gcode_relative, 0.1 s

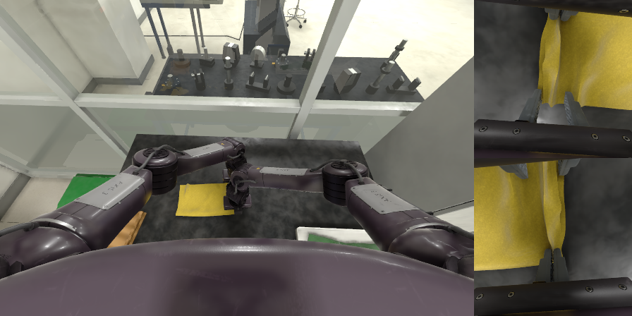R 356 -1 815, 0 0 -100, 7 -100 0, 2. L 473 9 819, -1 3 -100, -7 100 3, 36. Base. Head 0 58. Camera 125 -1 1622, 53 0 -85, 0 -100 0

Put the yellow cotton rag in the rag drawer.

T1 G91 G1 X0.0 Y0.0 Z0.0 A0.0 B0.0 C0.0 S1.2
T2 G91 G1 X0.0 Y0.0 Z-1.0
